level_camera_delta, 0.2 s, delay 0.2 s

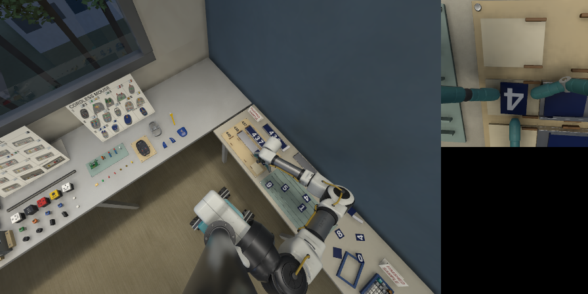R 296 1160 340, 9 100 -2, -12 3 99, 45, tips 0 -28 167, 26 15 167, -24 15 167. Base. Camera 1145, 0 93 36, 100 0 0

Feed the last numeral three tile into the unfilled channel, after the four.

R510496511520499511501t500499500i500500500m499500500 B500500500
